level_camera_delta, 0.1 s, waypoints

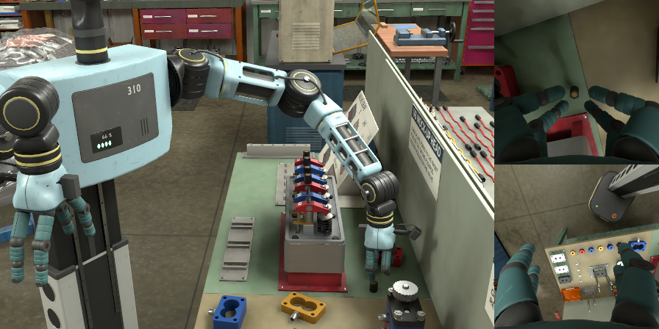R -291 432 699, 0 100 0, 25 0 97, 112, tips 19 -66 131, 19 66 131, -19 66 131, -19 -66 131. L 301 771 1116, 8 100 -3, -35 0 -94, 26, tips 19 21 109, 19 -21 109, -19 -20 131, -19 20 131. Base. Camera 831, -1 40 92, 100 2 0

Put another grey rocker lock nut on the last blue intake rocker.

R500500500500501500500t500500500i500500500m500500500r500500500 L504536502499500500501t500500500i500501500m500500500r500500500 B500500500
